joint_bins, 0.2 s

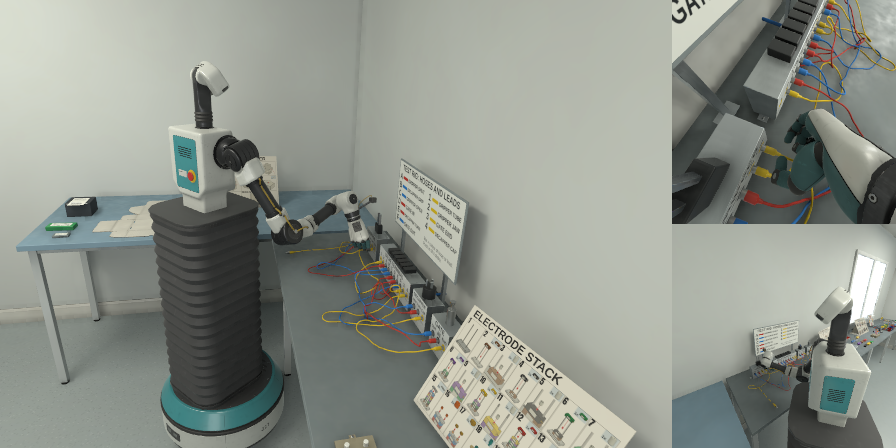R joints 14 23 91 -3 -101 135, 450 -461 74, 50 1 -87, -59 -72 -35, 12, tips 17 28 106, 17 66 108, 6 43 74, -10 40 64, -21 38 58. Torso joints 419. Base. Camera -987 -1387 846, 74 56 -37, 62 -78 4

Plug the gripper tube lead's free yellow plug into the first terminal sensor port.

107 134 158 136 135 95 31 128 128 128 128 128 128 128 128 128 128 128 129 128 128 128 128 128 128 128
